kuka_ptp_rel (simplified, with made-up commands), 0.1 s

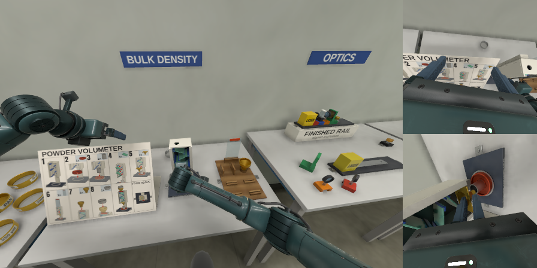R joints 45 -1 -67 84 4 -81 -29, 531 85 113, 67 9 -73, -73 -10 -68, 13. L joints 52 70 -34 121 60 -80 -141, 507 336 344, 70 0 -72, -2 -100 -1, 106. Torso joints 377. Base. Camera 118 0 606, 84 0 -54, 0 -100 0

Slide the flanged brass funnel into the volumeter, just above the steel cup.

R: PTP_REL {A1 -0.17, A2 0.31, A3 -0.02, A4 1.31, A5 -0.04, A6 -0.95, A7 0.09}
